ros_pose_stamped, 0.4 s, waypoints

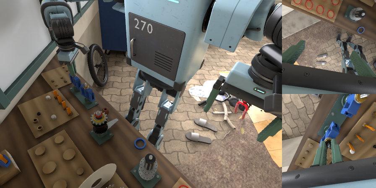R 308 -276 943, 1 0 -100, 80 60 0, 12. L 307 380 1149, 0 0 -100, 0 -100 0, 110. Base. Camera 626 336 1427, -60 -40 -69, -62 78 8
right_pose: {position: {x: 0.3082, y: -0.2760, z: 0.9431}, orientation: {x: 0.447, y: 0.894, z: -0.001, w: 0.004}}
right_gripper: {position: 0.0123}
left_pose: {position: {x: 0.3066, y: 0.3802, z: 1.1489}, orientation: {x: 1.000, y: 0.001, z: 0.000, w: 0.000}}
left_gripper: {position: 0.1100}
base: {forward: 0.0000, left: 0.0000, turn_left: 0.000}

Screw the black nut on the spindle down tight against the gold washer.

right_pose: {position: {x: 0.3077, y: -0.2754, z: 0.9432}, orientation: {x: 0.783, y: 0.622, z: 0.003, w: 0.003}}
right_gripper: {position: 0.0003}
left_pose: {position: {x: 0.3066, y: 0.3803, z: 1.1488}, orientation: {x: 1.000, y: 0.001, z: 0.000, w: 0.000}}
base: {forward: 0.0002, left: -0.0001, turn_left: 0.000}
